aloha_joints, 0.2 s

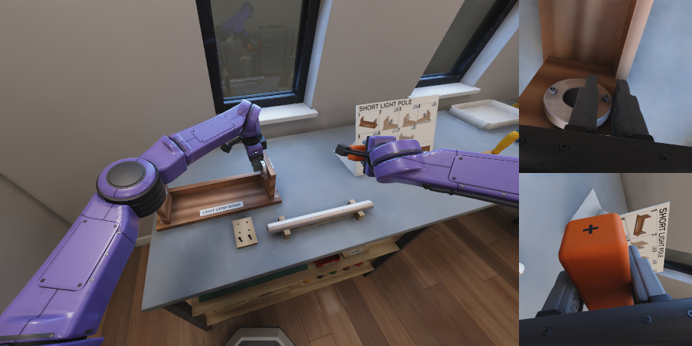R joints 161 54 25 128 -104 -72 -167, 558 -315 264, 80 -28 -52, 55 1 84, 46. L joints 98 3 79 44 76 98 116, 646 12 131, 7 -11 -99, 96 27 3, 20. Torso joints 687. Base. Head 0 45. Camera 132 -2 606, 71 0 -71, 0 -100 0
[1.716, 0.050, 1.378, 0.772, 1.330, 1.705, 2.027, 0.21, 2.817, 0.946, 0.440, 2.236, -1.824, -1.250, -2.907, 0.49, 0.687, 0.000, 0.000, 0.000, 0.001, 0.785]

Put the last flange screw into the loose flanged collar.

[1.717, 0.060, 1.379, 0.780, 1.331, 1.704, 2.026, 0.21, 2.679, 0.717, 0.522, 2.275, -1.896, -1.439, -2.504, 0.39, 0.687, 0.000, 0.000, 0.000, 0.000, 0.785]
